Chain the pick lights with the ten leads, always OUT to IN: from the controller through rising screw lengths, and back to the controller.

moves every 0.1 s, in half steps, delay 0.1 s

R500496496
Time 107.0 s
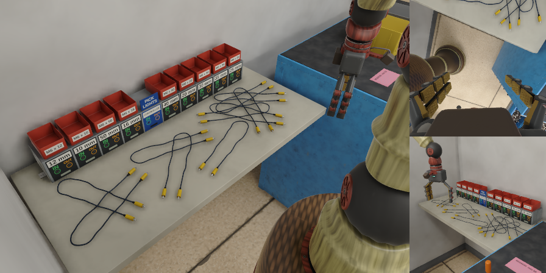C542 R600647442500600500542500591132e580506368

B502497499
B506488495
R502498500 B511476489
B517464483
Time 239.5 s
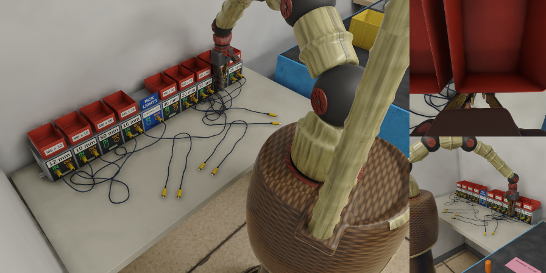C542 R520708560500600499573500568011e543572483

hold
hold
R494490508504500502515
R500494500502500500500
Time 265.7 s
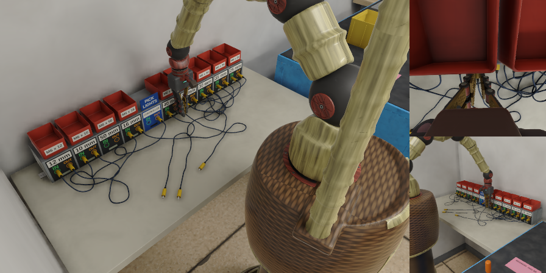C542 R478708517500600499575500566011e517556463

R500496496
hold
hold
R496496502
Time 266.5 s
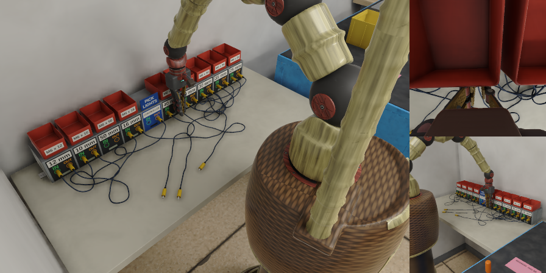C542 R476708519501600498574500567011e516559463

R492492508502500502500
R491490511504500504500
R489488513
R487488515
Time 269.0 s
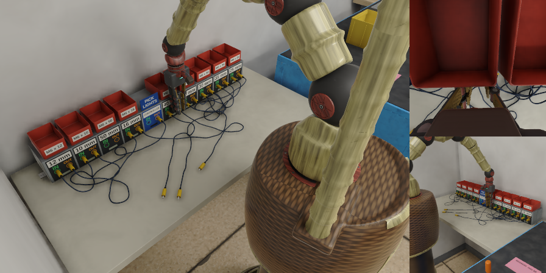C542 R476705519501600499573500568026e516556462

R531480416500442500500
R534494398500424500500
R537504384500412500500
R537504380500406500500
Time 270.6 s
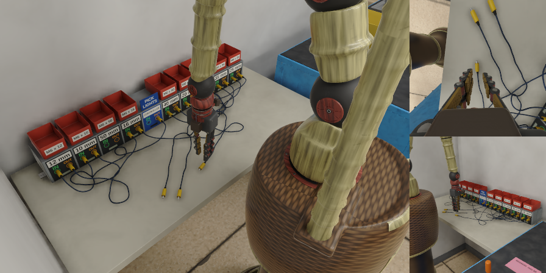C542 R499703451500600500415500553026e518533434

R504496500
hold
R504496500
R506498500
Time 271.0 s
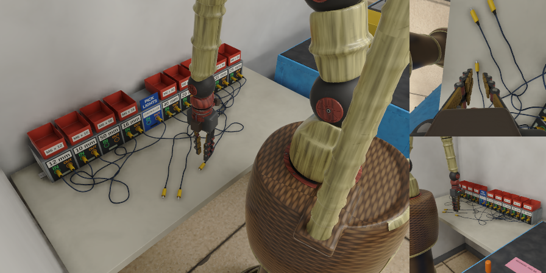C542 R499703451500600500416500553026e519533434

hold
hold
hold
R502514500500498502500
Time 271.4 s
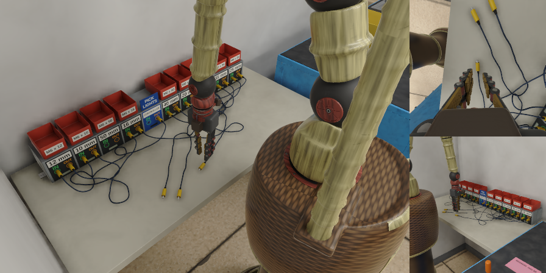C542 R500703451500600500416500554026e519533434

R502534500498496502500
R502550500
R500554502498498502474
R502544498498498502500
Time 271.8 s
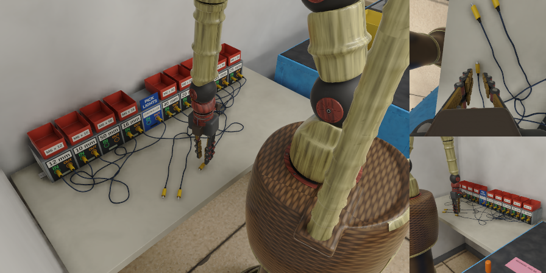C542 R500710451499600499415500552026e517538437

R502526498
R502508498
hold
hold
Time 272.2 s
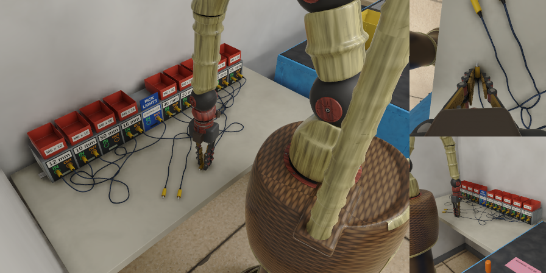C542 R500717451499600498414500551014e516545438

R500500500
hold
hold
R500480500500508500500
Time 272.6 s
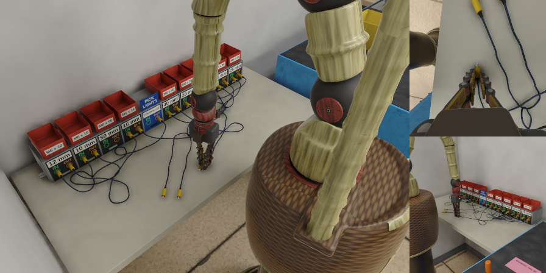C542 R500717451499600498414500551011e516545438

R500458500500516500500
R492436498500528500500
R482430499500536500500
R454446501500546500500
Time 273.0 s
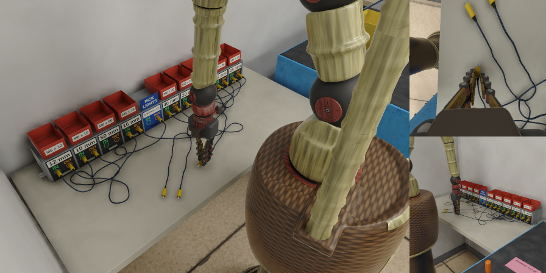C542 R499710451498600498420500560011e517538436

R426472502500556498500
R396492504500564498500
R378496507500570500500
R374498505500576502500
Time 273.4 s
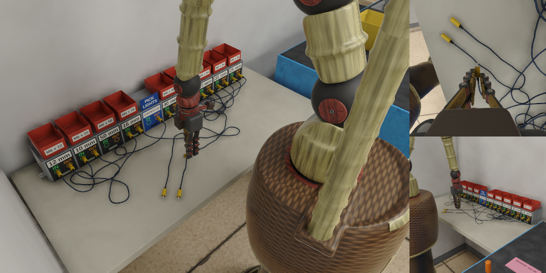C542 R485703452499600499448500586011e510534433

R374496505500576502500
R376496505500576502500
R376496507500576502500
R376498507500576502500
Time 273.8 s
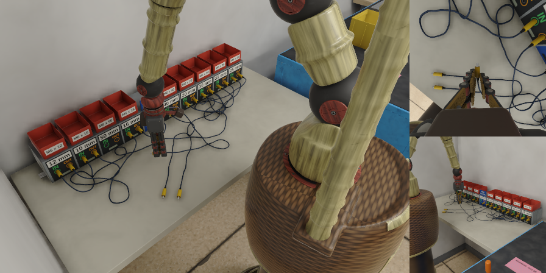C542 R458703453500600500499500600011e499540429

R376498509500574502500
R380500511498572502500
R389504514498568502500
R413514525500554502500
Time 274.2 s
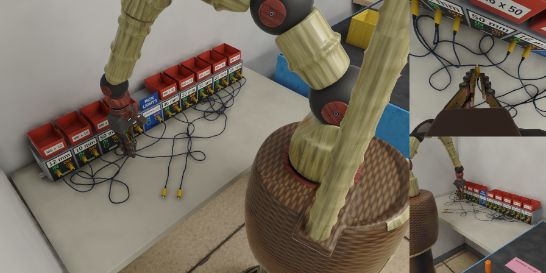C542 R432704455501600500550499587011e488549426

R440520532500538502500
R468518530500524502500
R483510523500514504500
hold
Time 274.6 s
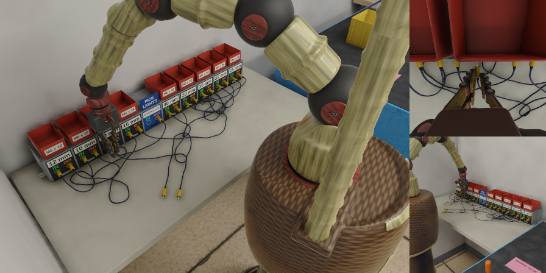C542 R417708460501600500573499568011e482561429

R502498502
R502496500
hold
hold
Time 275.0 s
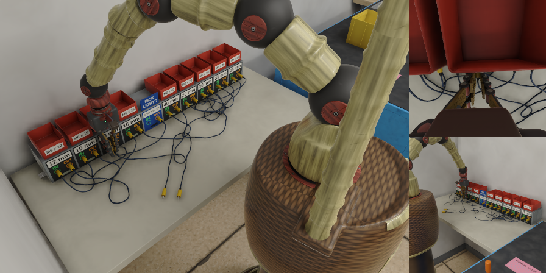C542 R416708462500600500575500566011e482562429

hold
R502496502
R502496502
hold
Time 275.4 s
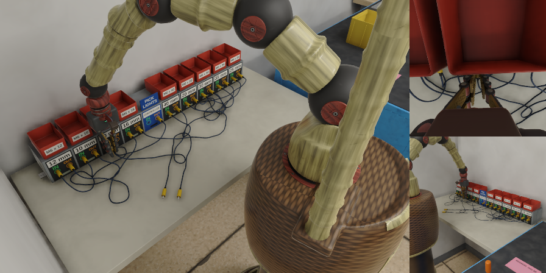C542 R416709462500600500575500566011e481562429

hold
R500494504500498500500
R496494508
R495494510
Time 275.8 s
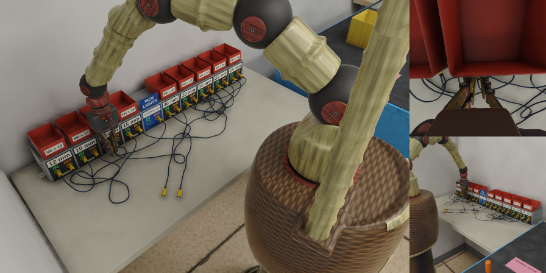C542 R415708462500600500574500567011e481562429

R495496510
R495494510502500502500
R493492512
R489490515502500504500
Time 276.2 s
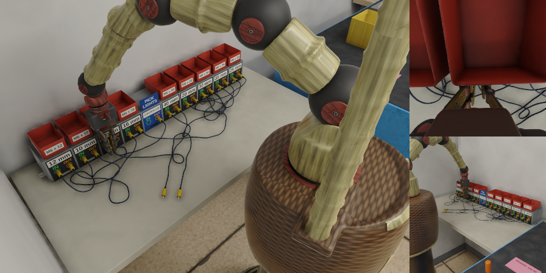C542 R414708464500600500574500567011e481564430

R487490517502500504500
R487490519504500506500
R485490521
R483488521
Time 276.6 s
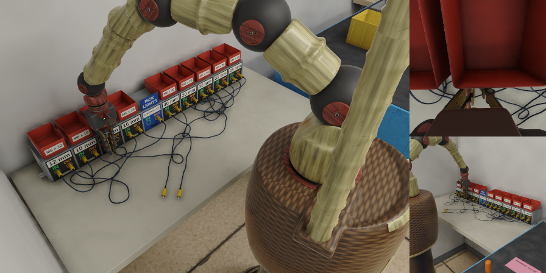C542 R414708464500600500574500567011e481565431

R479486523506500506500
hold
hold
R495490510502502504515
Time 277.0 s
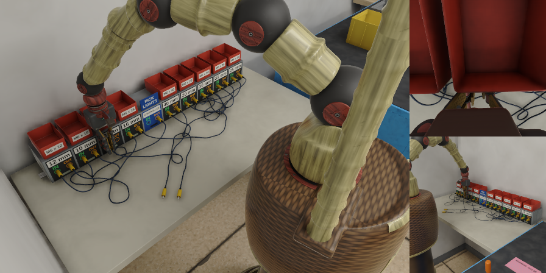C542 R413708465500600500574500568011e480566431

R502494502500502502500
R504496502
R504496502
hold
